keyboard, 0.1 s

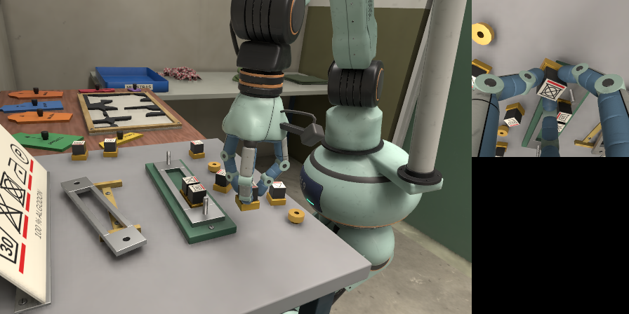R 41 241 439, 0 100 -1, -96 0 -30, 20, tips 0 -16 145, 16 9 146, -18 9 146. Base. Camera 323, 3 39 92, 100 -8 0

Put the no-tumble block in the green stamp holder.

> a11 r5 w10 q9 x15
